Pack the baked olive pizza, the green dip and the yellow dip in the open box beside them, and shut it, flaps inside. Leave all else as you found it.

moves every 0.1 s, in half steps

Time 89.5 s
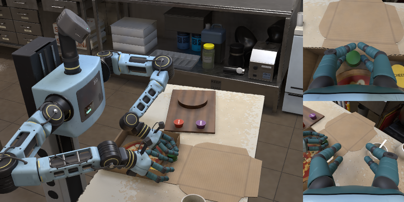C531 R507707477574557536544500410056t519464631i519536631m481536631r481464631e391675442 L517733529578559480475500403001t519516631i519499627m481473633r481526634e511673602

L492460503
R498498504 L491440504498500501500
R500496507 L492424505495500503500
R500496512503500498500 L493418507488498508500
R503492519508500497500 L498422508479496516500
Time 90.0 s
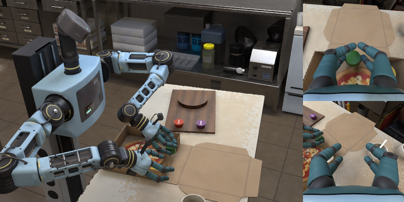C531 R507707478574557536544500410056t519464631i519536631m481536631r481464631e391675442 L516723530577560478475497403001t519516631i519499627m481473633r481526634e511668605

R506490527512500497500 L501432509469492525500
R510486537514500496500 L507446510460490533500
R511484543517500496500 L509456511453490538500
R511484546518500495500 L512464511448490541500
R511484546520500494500 L514466510446490542500
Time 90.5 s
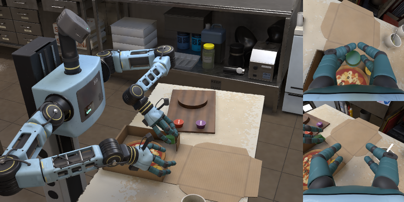C531 R509704484575551541544508410056t519464631i519536631m481536631r481464631e393677442 L517712531564568466484468407001t519516631i519499627m481473633r481526634e513668619

R511484546520502494500 L515470512447490544500
R511484546520502494500 L515472512447490544500
R511482546520500494500 L513476513447488544500
R511482546519500492500 L513476513446488542500
R511482546519500492500e522516500 L512478511446488542500
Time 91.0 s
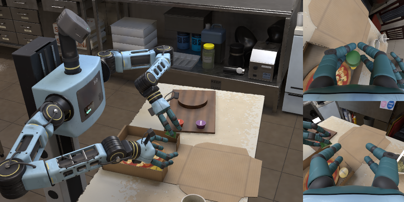C531 R511701493577542547544519412056t519464631i519536631m481536631r481464631e397680441 L519707532547569445506435424001t519516631i519499627m481473633r481526634e511675636

R511484546517500494500e521514499 L514480510446490542500
R511484546520500494500 L514484510446490542500
R511484546520500494500 L515488512446490542500
R511484546520500494500 L512492511446490542500e466530568
R511482546520500494500 L512494511446490542500
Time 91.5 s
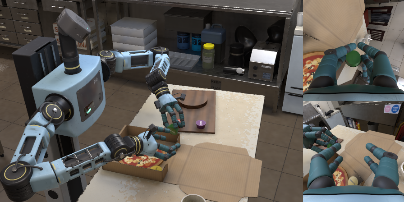C531 R514698502579533552545528415056t519464631i519536631m481536631r481464631e401684441 L522704533533557425532418452001t519516631i519499627m481473633r481526634e506682650

R510484544518500495500 L512496511447490544500
R511484546520500494500 L511498510447490544500
R511484546520502494500 L511500510447488544500
R511484546520502494500 L511502510446488542500
R510484544519500492500 L511504510446488542500
